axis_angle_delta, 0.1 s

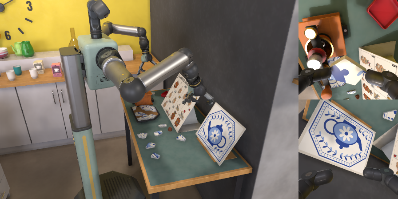R 467 -481 343, 45 14 -88, -47 88 -10, 41, tips 0 -30 130, 23 100 132, 0 28 131, -23 102 129. L 493 305 266, 9 -15 -99, 92 -38 14, 46, tips 0 33 130, 23 -83 142, 0 -31 131, -23 -89 140. Base. Camera -192 -1390 903, 33 84 -44, 92 -38 -3

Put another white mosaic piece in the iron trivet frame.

right position: -0.1 -0.1 0.0; gripper: 4.1; thumb: 0.0 0.0 0.0; index: 0.0 0.3 -0.3; middle: 0.0 0.0 0.0; ring: 0.0 0.0 0.0
left position: -0.8 -6.1 0.6; rotation: 0.12 0.63 0.77 8.0; gripper: 3.2; thumb: 0.0 -1.4 -0.6; index: 0.0 0.1 0.0; middle: 0.0 2.4 -1.2; ring: 0.0 0.2 0.1
base: 0.0 0.0 0.0
